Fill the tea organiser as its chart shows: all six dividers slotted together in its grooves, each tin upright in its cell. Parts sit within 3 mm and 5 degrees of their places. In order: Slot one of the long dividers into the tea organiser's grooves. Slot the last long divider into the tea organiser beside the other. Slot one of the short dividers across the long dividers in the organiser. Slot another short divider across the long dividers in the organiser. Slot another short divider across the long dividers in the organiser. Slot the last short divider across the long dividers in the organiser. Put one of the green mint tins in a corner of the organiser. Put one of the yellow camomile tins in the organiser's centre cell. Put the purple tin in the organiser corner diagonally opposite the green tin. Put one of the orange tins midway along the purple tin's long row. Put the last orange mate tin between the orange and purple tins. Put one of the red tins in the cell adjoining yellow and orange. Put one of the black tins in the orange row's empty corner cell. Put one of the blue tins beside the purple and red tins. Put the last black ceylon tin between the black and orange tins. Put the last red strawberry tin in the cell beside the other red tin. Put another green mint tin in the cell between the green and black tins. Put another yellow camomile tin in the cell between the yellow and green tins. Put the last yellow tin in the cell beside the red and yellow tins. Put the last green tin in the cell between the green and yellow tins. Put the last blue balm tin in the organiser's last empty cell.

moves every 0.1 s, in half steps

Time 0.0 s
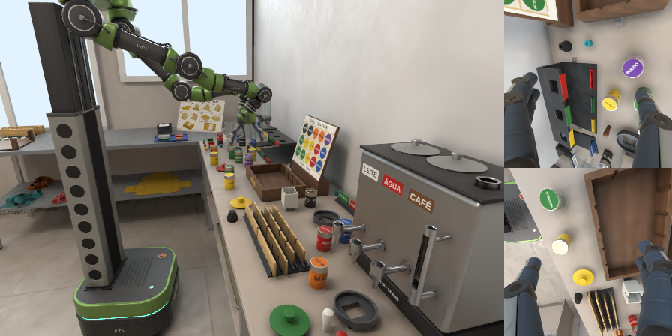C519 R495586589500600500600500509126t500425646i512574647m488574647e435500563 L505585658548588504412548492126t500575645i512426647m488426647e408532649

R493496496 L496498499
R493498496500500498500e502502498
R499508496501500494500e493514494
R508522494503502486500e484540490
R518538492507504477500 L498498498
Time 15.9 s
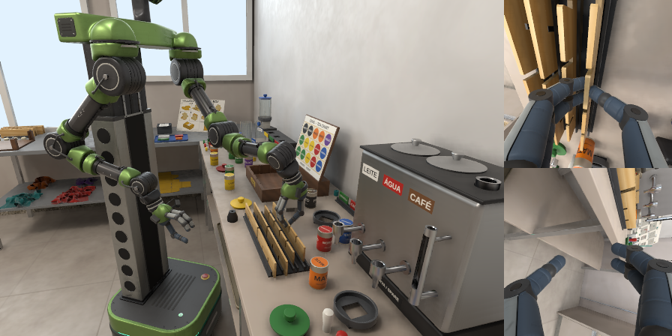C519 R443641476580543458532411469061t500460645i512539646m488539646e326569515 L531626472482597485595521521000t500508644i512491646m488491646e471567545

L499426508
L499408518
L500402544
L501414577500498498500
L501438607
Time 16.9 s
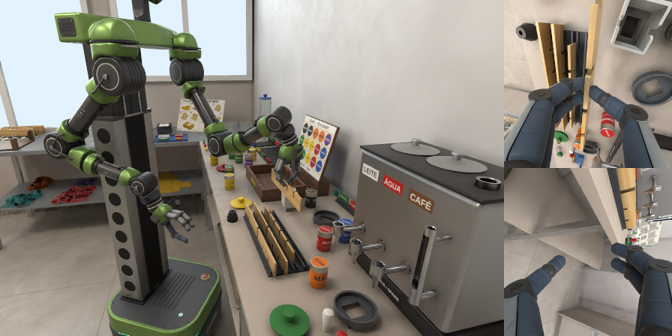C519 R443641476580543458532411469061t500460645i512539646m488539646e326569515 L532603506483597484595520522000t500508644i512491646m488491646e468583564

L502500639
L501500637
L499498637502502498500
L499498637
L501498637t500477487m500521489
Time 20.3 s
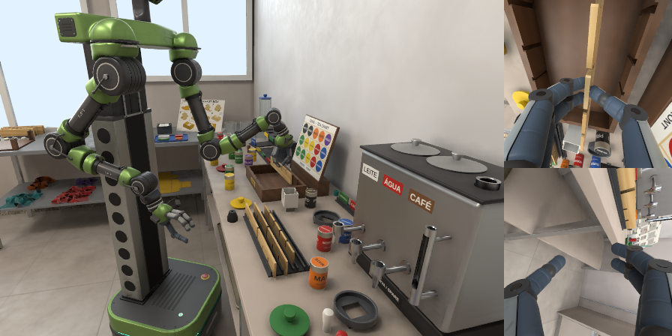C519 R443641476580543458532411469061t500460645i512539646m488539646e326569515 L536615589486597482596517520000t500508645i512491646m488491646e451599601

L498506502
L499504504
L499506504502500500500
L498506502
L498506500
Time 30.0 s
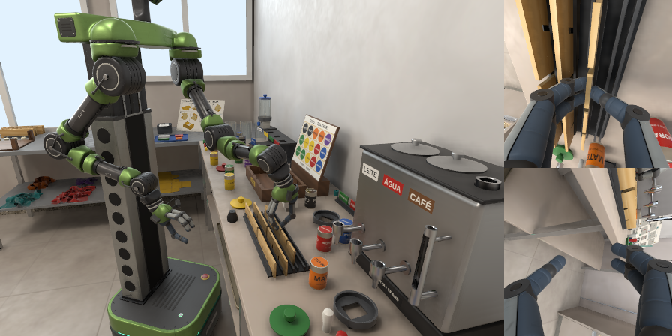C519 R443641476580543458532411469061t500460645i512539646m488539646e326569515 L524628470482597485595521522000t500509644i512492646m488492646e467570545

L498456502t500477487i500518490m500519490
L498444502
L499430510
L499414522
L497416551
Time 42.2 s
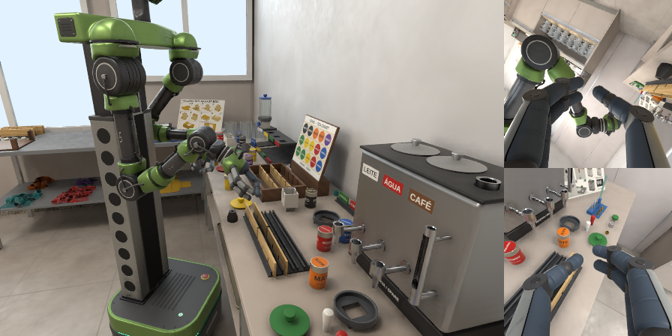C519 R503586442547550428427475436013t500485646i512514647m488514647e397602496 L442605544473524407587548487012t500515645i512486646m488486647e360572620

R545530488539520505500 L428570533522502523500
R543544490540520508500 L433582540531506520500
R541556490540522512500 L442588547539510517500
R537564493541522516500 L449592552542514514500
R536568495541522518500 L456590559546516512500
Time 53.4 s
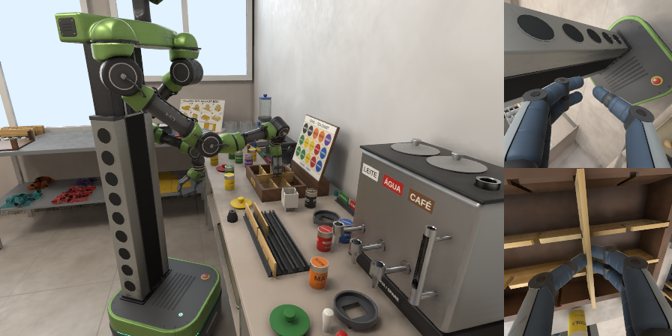C519 R530624580505599484523483404000t500492645i512509646m488509646e456572530 L413655592441576474570564531012t500515645i512486646m488486647e356568621

R498512498
R498512498t500521489i500478489m500478489
R498512498
R500512500
R500512500
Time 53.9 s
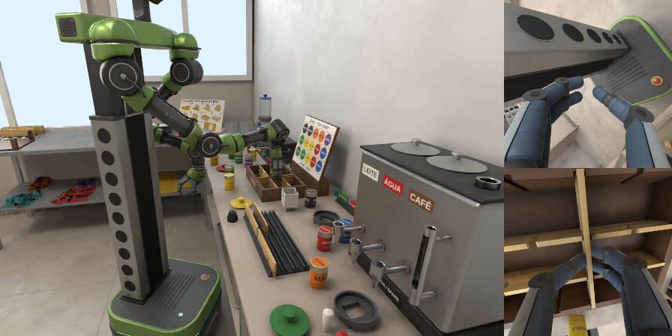C519 R530627580505599484523483404000t500492645i512509646m488509646e455572530 L413655592441576474570564531012t500515645i512486646m488486647e356568621

R498512498
R498510498
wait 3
R498504498t500511495i500489495m500489495
Rt500499500i500499500m500499500
Rt500499500i500501500m500501500
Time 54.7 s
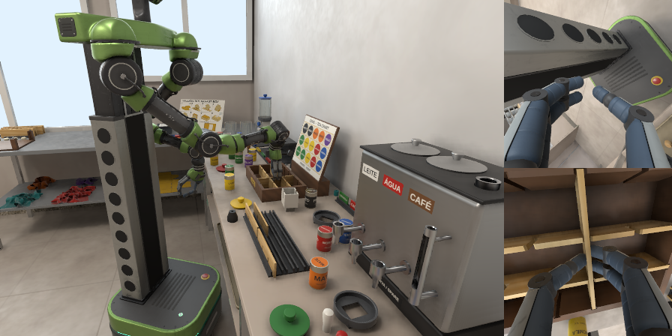C519 R530628580505599484523483404001t500491645i512509646m488509646e456572530 L413655592441576474570564531012t500515645i512486646m488486647e356568621

R498502498t500498500i500503500m500503500
R498498498t500497500i500504500m500504500
R500494498
R498490498t500497500
R498488498
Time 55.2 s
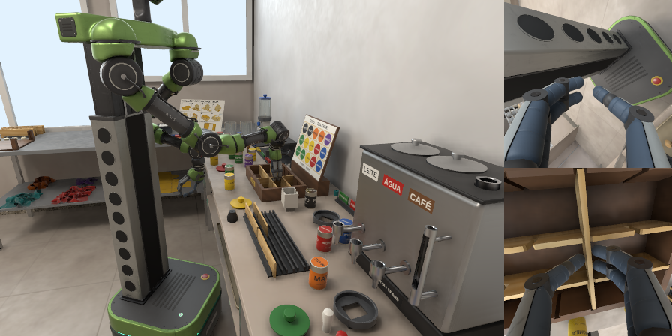C519 R530628580505599484523483404010t500487645i512514647m488514647e455572530 L413655592441576474570564531012t500515645i512486646m488486647e356568621

R498480500t500498500
R498466498
R499438490500504500500
R497418476500508500500t500499500
R492420443500518500500
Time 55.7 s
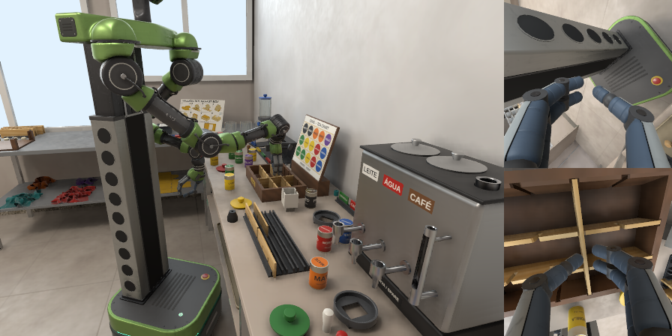C519 R530619578505599484521483404012t500485645i512514647m488514647e456572529 L413655592441576474570564531012t500515645i512486646m488486647e356568621

R485440409500530500500
R483468383498538500500
R482488371498542502500
R483498369498542502500
R481502367498544502500
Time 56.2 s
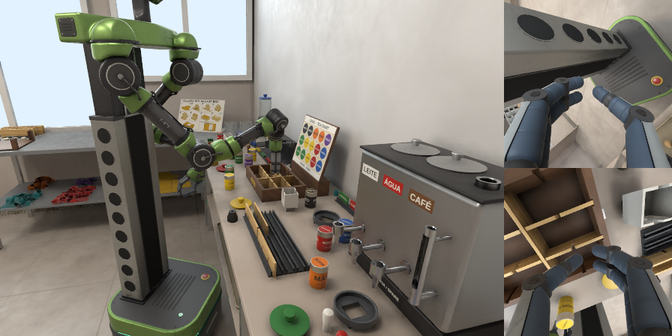C519 R526611555500599483495483402013t500484645i512514647m488514647e450581518 L413655591441576474570564531012t500515645i512486646m488486647e356568621

R481504369498544500500
R481504369498542500500
R481504369498542500500
R483504367498542500500
R483506367498542502500
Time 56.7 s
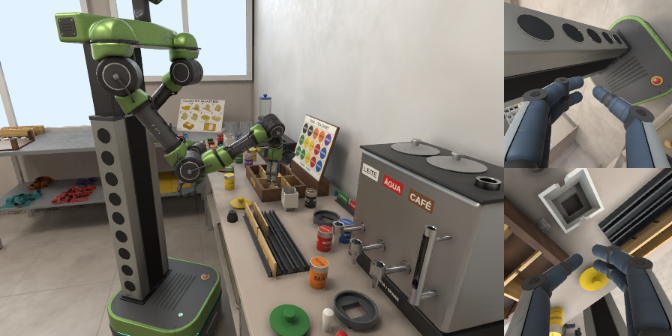C519 R523612526494598484464483408013t500484645i512514647m488514647e442589505 L413655591441576474570564531012t500515645i512486646m488486647e356568621

R481504369498542502500
R481504369498542502500
R481504369496544501500
R483504369496544501500
R481504369498544500500
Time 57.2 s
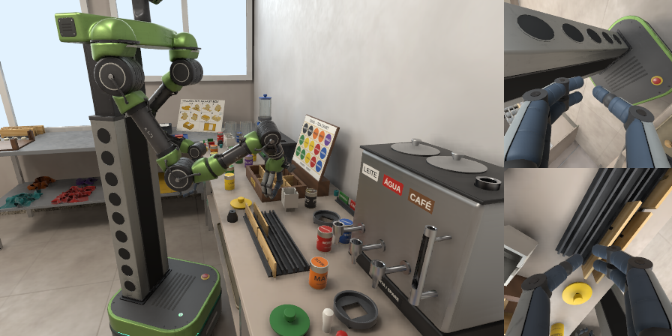C519 R519613498488598486437481425013t500484645i512514647m488514647e437592495 L413655591441576474570564531012t500515645i512486646m488486647e356568621

R483504369498542500500
R481504369498542502500
R481504369498542502500
R481504369498542502500
R483504369498542500500
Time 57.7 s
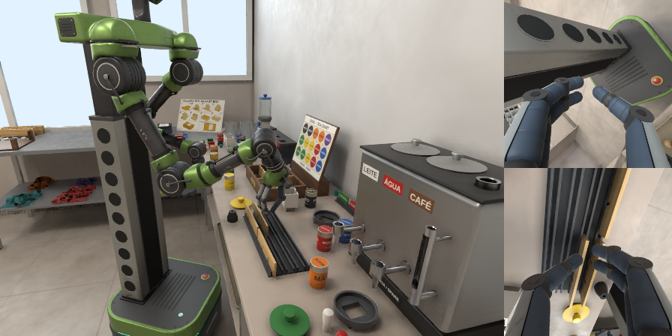C519 R515614469482598490416480449013t500484645i512514647m488514647e435592486 L413655591441576474570564531012t500515645i512486646m488486647e356568621

R484504371498542500500
R482508377498540500500
R484514391498536500500
R487524421498526500500
R491530453498516500500
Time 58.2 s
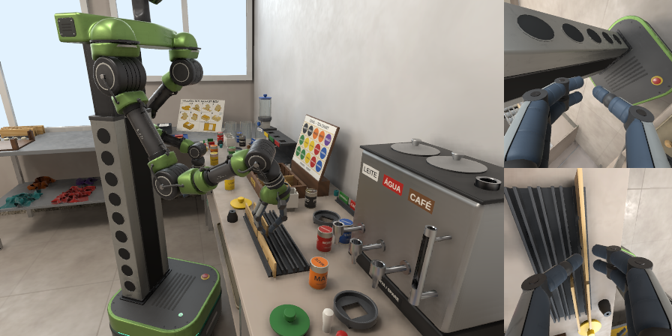C519 R512617444480598495405479475013t500484645i512514647m488514647e435591477 L413655591441577474570564531012t500515645i512486646m488486647e356568621

R495524480
hold
hold
hold
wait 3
R500500502
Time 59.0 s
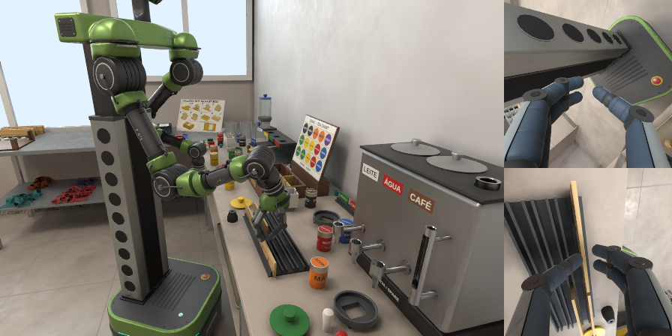C519 R512620441479598495405479478013t500484645i512514647m488514647e434591477 L413655591441577474570564531012t500515645i512486646m488486647e356568621

R501500504
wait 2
R498498500
hold
R498500500
R500512500
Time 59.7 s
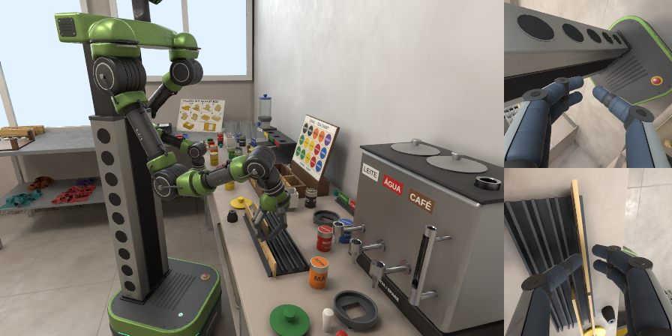C519 R512621442480598495405479478013t500484645i512514647m488514647e434591477 L413655591441577474570564531012t500515645i512486646m488486647e356568621

R502524500
R502532500500498500500
R500532500
R498528500
R498522500
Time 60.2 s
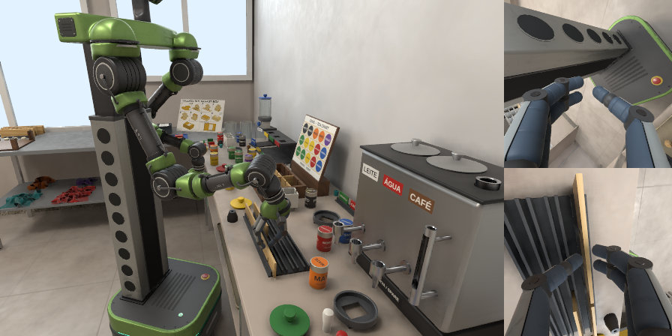C519 R512627441479598495405479477013t500484645i512514647m488514647e433592477 L413655591441577474570564531012t500515645i512486646m488486647e356568621

R498514500
hold
hold
hold
Rt500504500i500496500m500496500
Ri500495500m500495500
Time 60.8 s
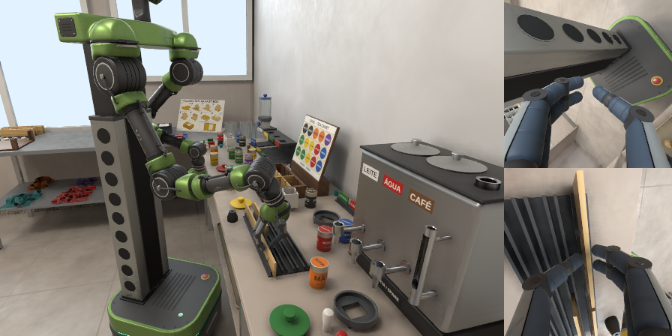C519 R512629441479598495405479477009t500486645i512512647m488512647e433592478 L413655591441577474570564531012t500515645i512486646m488486647e356568621

Rt500505500i500495500m500495500
Rt500505500i500495500m500495500
Rt500499500i500495500m500495500
Rt500505498i500496498m500496498
Rt500515492i500489494m500489494
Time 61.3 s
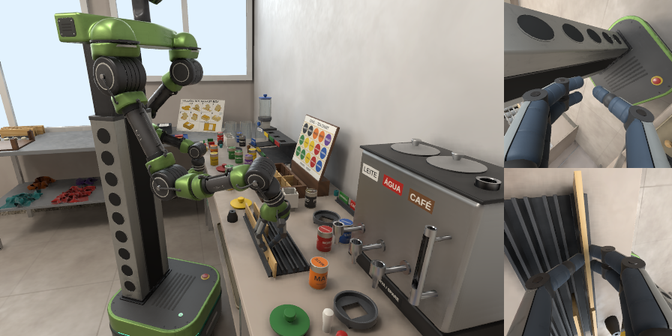C519 R512629441480598495405479477002t500488645i512508647m488508647e433592478 L413655591441577474570564531012t500515645i512486646m488486647e356568621

Rt500524487i500483491m500484491
R498496502t500525485i500482490m500482490
R498482502t500523487
R498464502
R500448500
